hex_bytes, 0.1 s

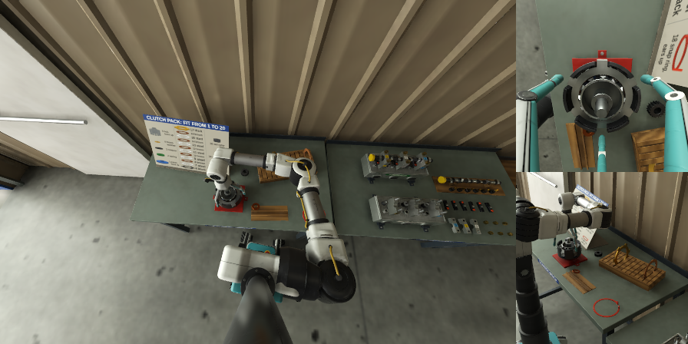R -170 1007 343, 1 100 -1, 55 0 84, 169, tips 0 -91 199, 78 46 199, -79 46 199. Base. Camera 1115, 0 91 42, 100 0 0

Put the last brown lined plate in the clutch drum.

7A289971C80180383C1448008447FF7B87C57FF8407DB7FF800800800
